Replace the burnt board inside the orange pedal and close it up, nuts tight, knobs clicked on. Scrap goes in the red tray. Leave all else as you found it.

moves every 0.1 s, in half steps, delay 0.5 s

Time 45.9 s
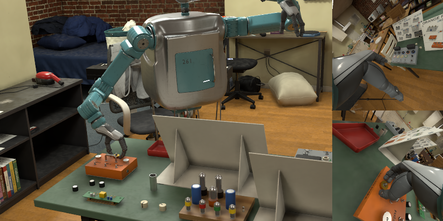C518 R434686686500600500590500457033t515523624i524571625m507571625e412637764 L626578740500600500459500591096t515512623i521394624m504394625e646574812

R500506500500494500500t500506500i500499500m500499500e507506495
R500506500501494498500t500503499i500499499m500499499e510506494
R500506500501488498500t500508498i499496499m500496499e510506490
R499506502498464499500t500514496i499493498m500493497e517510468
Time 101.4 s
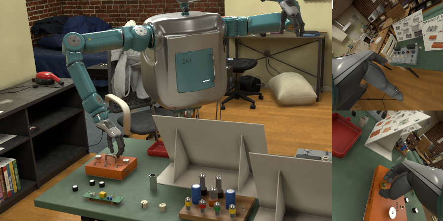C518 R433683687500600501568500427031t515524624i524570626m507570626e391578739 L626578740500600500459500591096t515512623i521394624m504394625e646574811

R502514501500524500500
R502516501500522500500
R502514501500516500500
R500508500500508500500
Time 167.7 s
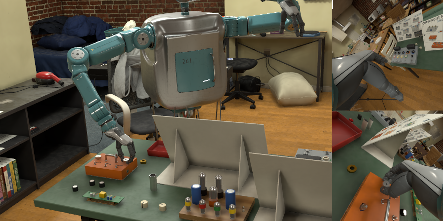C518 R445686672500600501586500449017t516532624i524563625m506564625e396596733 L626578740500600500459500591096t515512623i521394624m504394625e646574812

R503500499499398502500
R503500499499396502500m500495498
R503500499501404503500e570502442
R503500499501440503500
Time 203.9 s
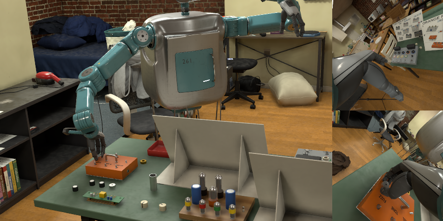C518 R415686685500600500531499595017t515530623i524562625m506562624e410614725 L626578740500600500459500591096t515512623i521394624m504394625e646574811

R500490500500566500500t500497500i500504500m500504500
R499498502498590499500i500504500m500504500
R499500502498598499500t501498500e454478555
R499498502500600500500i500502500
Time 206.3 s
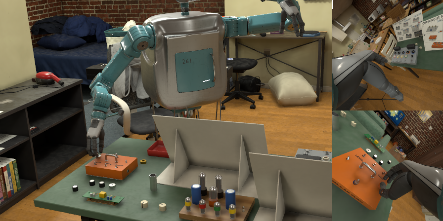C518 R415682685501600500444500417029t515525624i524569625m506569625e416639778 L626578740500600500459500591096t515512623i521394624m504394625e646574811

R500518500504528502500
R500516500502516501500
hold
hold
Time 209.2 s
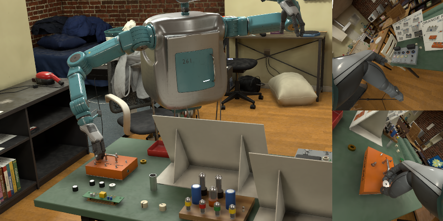C518 R415686685500600500558500419016t515532624i524563625m506563625e390605767 L626578740500600500459500591096t515512623i521394624m504394625e646574811

R499500502501398503500
R499500502499398502500
R499500502500398500500
R499500502502396501500
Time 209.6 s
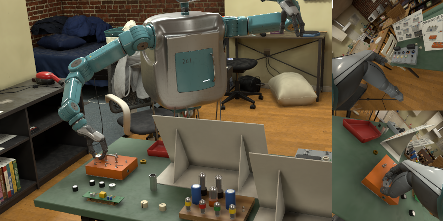C518 R415686685501600500598499478016t515531624i524562625m506562625e394610751 L626578740500600500459500591096t515512623i521394624m504394625e646574811

R500500500501396503500
R500500500501400503500
R500500500500428500500t503509497m500495498
R500500500500468500500
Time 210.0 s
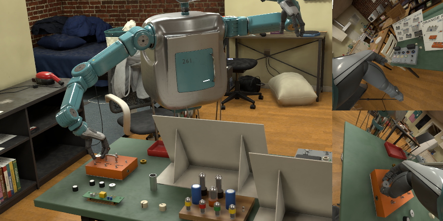C518 R415686685501600499586500552016t514531624i524562625m506562625e403613733 L626578740500600500459500591096t515512623i521394624m504394625e646574811

hold
hold
R497500501500504500500t501506499i499497499m500498499
R497498501500506500500t500502500i500499500m500499500
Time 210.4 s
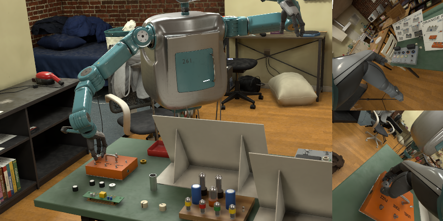C518 R415686685500600500534500594017t515530624i524562625m506562624e410614725 L626578740500600500459500591096t515512623i521394624m504394625e646574811

R497492501500510500500t500499500i500501500m500501500
R498486499500514500500t500499500i500502500m500502500
R500482500500524500500t501498500i500503500m500502500
R502482501498540499500t500498500i500503500m500502500
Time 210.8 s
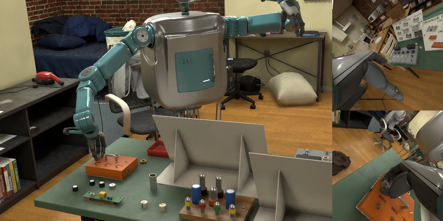C518 R415686685500600500531500595017t515530624i524562625m506562624e410614725 L626578740500600500459500591096t515512623i521394624m504394625e646574811

R500488500498566499500t500497500i500504500m500503500
R500496500500590500500i500504500m500504500
R499500502500600500500t500498500m501503500e456480551
R499500502500598500500
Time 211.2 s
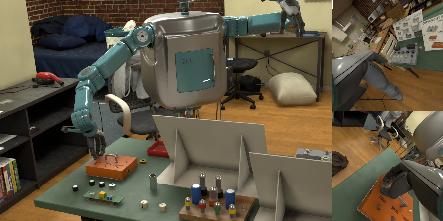C518 R414684685500600501540499591021t515528624i524564625m506564625e408613726 L626578740500600500459500591096t515512623i521394624m504394625e646574811

R500498500498596499500
R503500499498592499500
R502500501499594497500
R502500501499600497500t500499500
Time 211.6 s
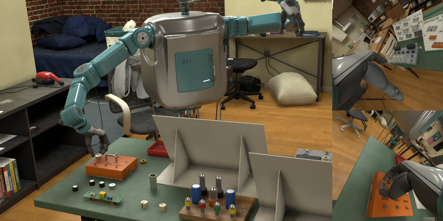C518 R414682685499600500585500553028t515526624i524568625m506568625e401610734 L626578740500600500459500591096t515512623i521394624m504394625e646574812

R499500502498600499500
R499500502499596502500e489498583
R500500500499592502500e497504573
R503498499498588499500e512532570
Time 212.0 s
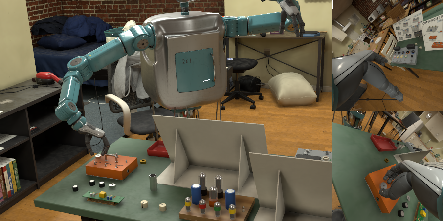C518 R415682685500600501599500486029t515525624i524569625m506569625e393606749 L626578740500600500459500591096t515512623i521394624m504394625e646574812

R504498500499584497500e536572572
R503500499498588499500e558596566
R499500497499592502500
R499500497499596502500
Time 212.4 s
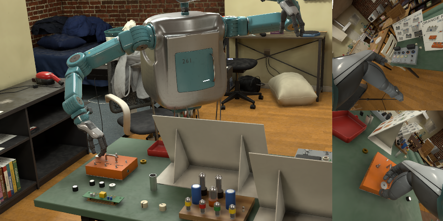C518 R414683686499600501565502424029t515524624i524569625m507569625e390606767 L626578740500600500459500591096t515512623i521394624m504394625e646574812

R501500498499602502500
R501502498500604500500
R501502498502604501500
R500502500502604501500
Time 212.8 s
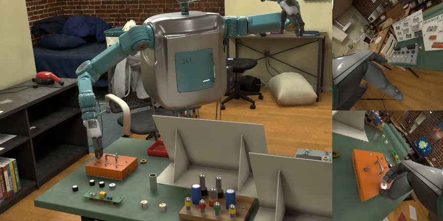C518 R415682686500600501506501400030t515524624i524569625m507569625e401623780 L626578740500600500459500591096t515512623i521394624m504394625e646574811

R500502500502604501500
R503508499502584501500
R504516500504558502500
R502518501504536502500
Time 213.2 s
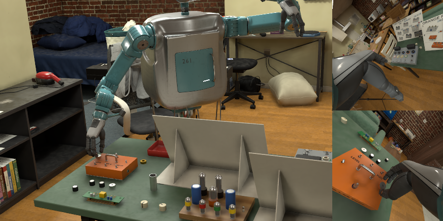C518 R415682685501600500443500418030t515524624i524569625m507569625e417639779 L626578740500600500459500591096t515512623i521394624m504394625e646574811

R500516500502520501500
R500512500
R500504500500502500500
hold
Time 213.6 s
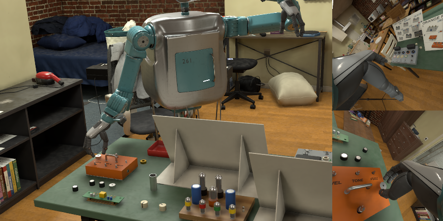C518 R415684685501600499403500475030t515524624i524569625m507569625e439651764 L626578740500600500459500591096t515512623i521394624m504394625e646574811

hold
hold
R501500498502498501500t500504500i500496500m500496500
R500500500500496500500
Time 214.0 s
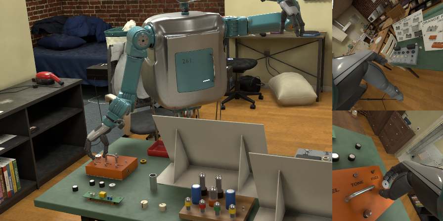C518 R415686685500600500401500485030t515524624i524569625m507569625e441652761 L626578740500600500459500591096t515512623i521394624m504394625e646574811

R500500500500496500500t500504500i500496500m500496500
R500502500500494500500t500504500i500495500m500496500
R500500500500486500500m500496500
R499500502500454500500t500501500i499500500e456488540
R500502500500418500500t500503499i499499499m500500499
R502500501500400500500t501507498i499496499m500499499
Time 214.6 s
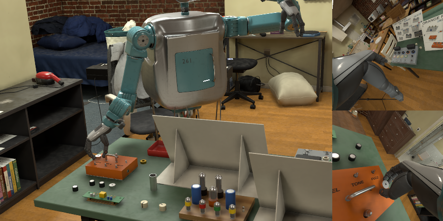C518 R415686685500600500401500483023t515527624i524565625m506565625e441652762 L626578740500600500459500591096t515512623i521394624m504394625e646574812

R502500501499398497500t501511497i499493498m500497499
R500500500499398497500t500509498m500496499e395426550
R499500502498398499500t500509498i499492498m500495499
R501500503500398500500
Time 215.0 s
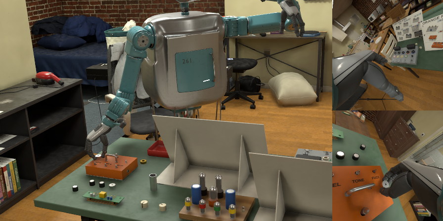C518 R415686685500600500405500467019t515529624i524564626m506562625e437651766 L626578740500600500459500591096t515512623i521394624m504394625e646574811

R501500503501400498500
R501500503502410496500m500495498
R501500503501424498500e439400440
R499500502500430500500e470440447
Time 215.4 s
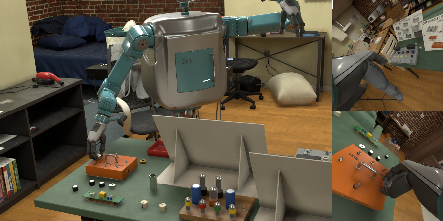C518 R415686685500600501462500408017t515531624i524564625m506563625e411634781 L626578740500600500459500591096t515512623i521394624m504394625e646574811

R497500501500430500500e497494464
R499500502501428498500
R499500502501422498500
R499500502500410500500
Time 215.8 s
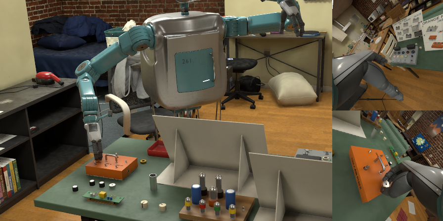C518 R415686685500600500524501403017t514532624i524563625m506563625e395615775 L626578740500600500459500591096t515512623i521394624m504394625e646574811

R501500503500400500500
R499500502502398501500
R499502502502398501500
R499500502502396501500t503510497i499495498
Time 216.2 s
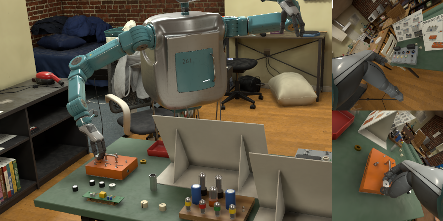C518 R415686685500600500574500433017t515531624i524563625m506563625e393611763 L626578740500600500459500591096t515512623i521394624m504394625e646574812

R497500501500396500500
R498500499500398500500
R500500500501398503500
R499500502501398503500
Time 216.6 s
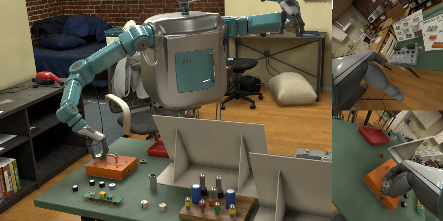C518 R415686685500600500600500499017t514531624i524563625m506562625e397612744 L626578740500600500459500591096t515512623i521394624m504394625e646574811

R500500500500414500500
R500500500500452500500
hold
hold
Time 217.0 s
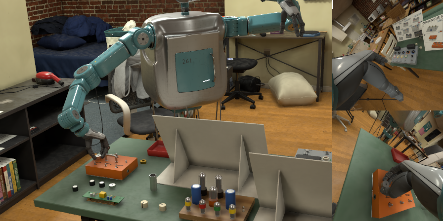C518 R415686685501600500573499569017t515531624i524563625m506562625e407614728 L626578740500600500459500591096t515512623i521394624m504394625e646574811

hold
R497494501
R497488501
hold
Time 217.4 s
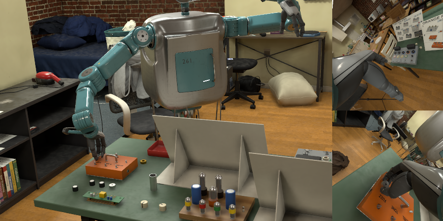C518 R415686685500600500531500595017t515531624i524563625m506562625e410615725 L626578740500600500459500591096t515512623i521394624m504394625e646574811

hold
hold
hold
hold
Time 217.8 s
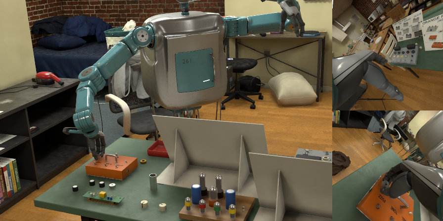C518 R415685685500600500530500595017t515531624i524563625m506562625e410614725 L626578740500600500459500591096t515512623i521394624m504394625e646574811

R499476502500504500500e483476502
R499456506500512500500
R500456521500536500500
R501468535500560500500
R501478532498558499500
R502488522499540497500
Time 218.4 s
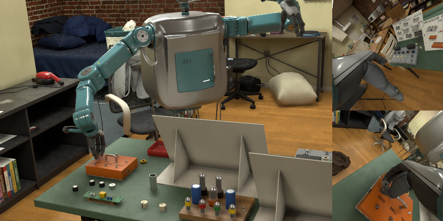C518 R415684685500600500531500595017t515531624i524563625m506562625e408612725 L626578740500600500459500591096t515512623i521394624m504394625e646574811

R501496514501530498500
R500500512501526498500
R500500513501524498500
R501500514498524499500e489444496
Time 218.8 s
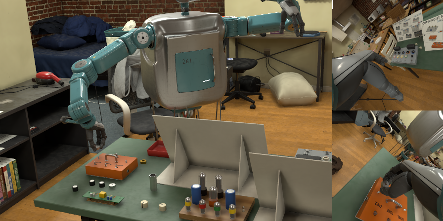C518 R414676690499600500557501582017t516531624i524563625m506562625e398602733 L626578740500600500459500591096t515512623i521394624m504394625e646574811

R506502515500524500500e489460508
R506500515501528498500e485506535
R501500523501540498500t500509498e479548577
R494500531500552500500e479560605
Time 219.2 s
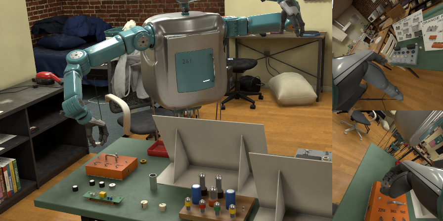C518 R414675693500600500574500568017t516531624i524563625m506562625e394595736 L626578740500600500459500591096t515512623i521394624m504394625e646574811

R494498536500560500500e488562610
R499498540500572500500e503572632
R499502547500584500500e521578646
R498518549500584500500e536570638
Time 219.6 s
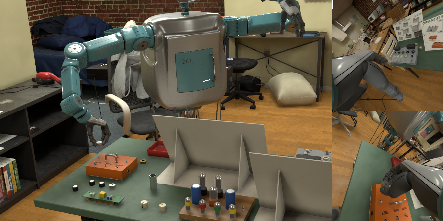C518 R416675696500600500584500555017t516531624i524563625m506562625e392591738 L626578740500600500459500591096t515512623i521394624m504394625e646574811

R499538543500574500500e542550612
R502560526500546500500
R501574510500520500500
R501574503
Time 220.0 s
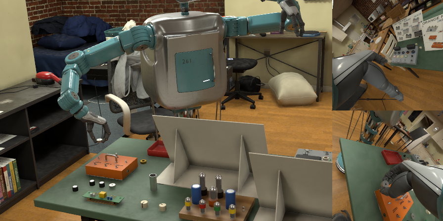C518 R415675705500600500600500505017t515531624i524563625m506562625e392609771 L626578740500600500459500591096t515512623i521394624m504394625e646574811

R502564501
R502546501
R500528500
R498514499
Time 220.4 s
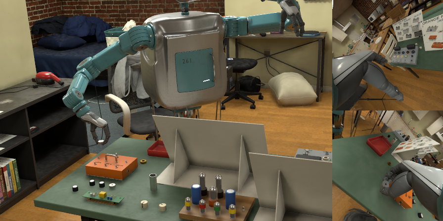C518 R415685713500600500592500461017t515531624i524563625m506562625e399618786 L626578740500600500459500591096t515512623i521394624m504394625e646574811

hold
hold
R500502500500498500500t500505498i500497499m500498499
Rt500501500i500499500m500499500
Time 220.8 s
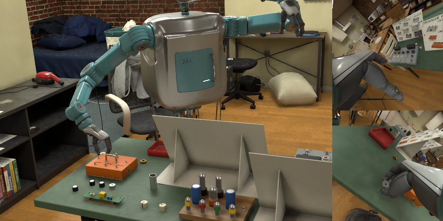C518 R415696713500600500592500460017t515531624i524563625m506562625e401622784 L626578740500600500459500591096t515512623i521394624m504394625e646574811

Rt500499500i500501500m500501500
R500500500500502500500t500498500i500502500m500502500
R499498502t500497500i500503500m500502500
R499492502t500497500i500503500m500503500
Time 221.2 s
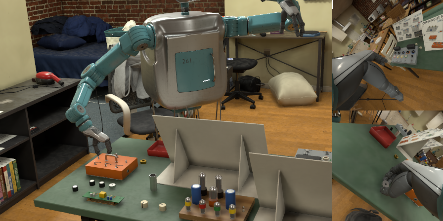C518 R415698713500600500592500460017t516531624i524563625m506562625e401623783 L626578740500600500459500591096t515512623i521394624m504394625e646574811

R500480500t500495500i500505500m500506500
R500472500i500503500
R500470500i500502500
R500464500
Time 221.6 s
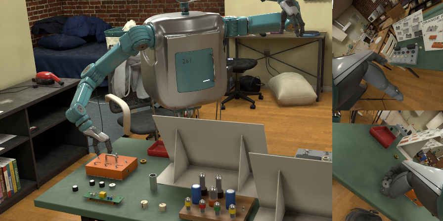C518 R415698713500600500592500460021t515528624i524565625m507564625e401623783 L626578740500600500459500591096t515512623i521394624m504394625e646574811

R500446500
R502428496500504500500
R508428481500524500500e498488520
R512442466500550500500e514512521
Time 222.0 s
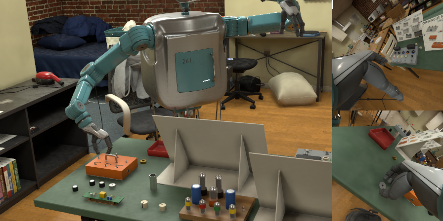C518 R415693713500600500592500460031t515524624i524569625m507569625e400621785 L626578740500600500459500591096t515512623i521394624m504394625e646574811

R515466451500574500500e523528520
R521488441500588500500e528536511
R524498435498594499500e537548499
R524500435498596499500e552568485
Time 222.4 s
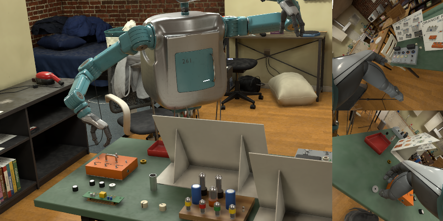C518 R415679711500600500588500453031t515524624i524570625m507570625e398617788 L626578740500600500459500591096t515512623i521394624m504394625e646574811

R524500435498598499500e570586468
R525502434498598499500e585592444
R524502435499594502500e593586425
R522500439499588502500
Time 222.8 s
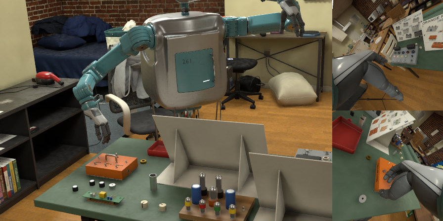C518 R419675699499600501546501411031t515524624i524570625m507570625e404624790 L626578740500600500459500591096t515512623i521394624m504394625e646574811

R517498452499570502500
R513500468502548501500
R508502486502524501500
hold
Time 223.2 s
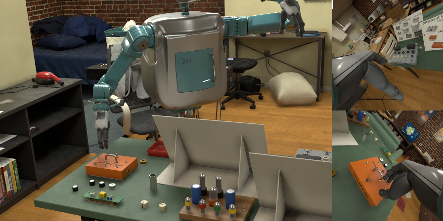C518 R424675686500600500477501403031t515524624i524570625m507570625e421642779 L626578740500600500459500591096t515512623i521394624m504394625e646574811

hold
hold
R501500498
hold
